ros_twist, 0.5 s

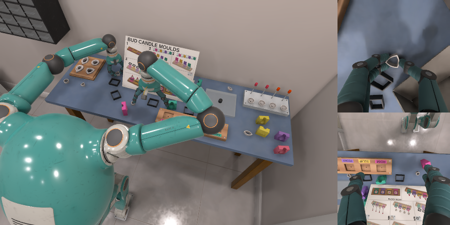R 332 -280 211, 0 0 -100, 0 100 0, 126, tips 0 -75 146, 12 74 147, -12 74 147. L 645 23 19, 1 0 -100, 53 -85 1, 19, tips 0 19 145, 12 -18 147, -12 -17 146. Base. Camera -185 -442 929, 55 8 -83, 19 -98 3

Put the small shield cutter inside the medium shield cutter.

right_twist: {linear: {x: 0.000, y: 0.000, z: 0.000}, angular: {x: 0.00, y: 0.00, z: 0.00}}
right_gripper: {position: 0.126}
right_thumb: {thumb_x: 0.000, thumb_y: 0.000, thumb_z: 0.000}
right_index: {index_x: 0.000, index_y: 0.000, index_z: 0.000}
right_middle: {middle_x: 0.000, middle_y: 0.000, middle_z: 0.000}
left_twist: {linear: {x: 0.000, y: 0.005, z: 0.031}, angular: {x: 0.00, y: 0.00, z: 0.01}}
left_gripper: {position: 0.004}
left_thumb: {thumb_x: 0.000, thumb_y: -0.002, thumb_z: 0.000}
left_index: {index_x: 0.000, index_y: 0.002, index_z: -0.001}
left_middle: {middle_x: 0.000, middle_y: 0.002, middle_z: 0.000}
cmd_vel: {linear: {x: 0.000, y: 0.000}, angular: {z: 0.000}}
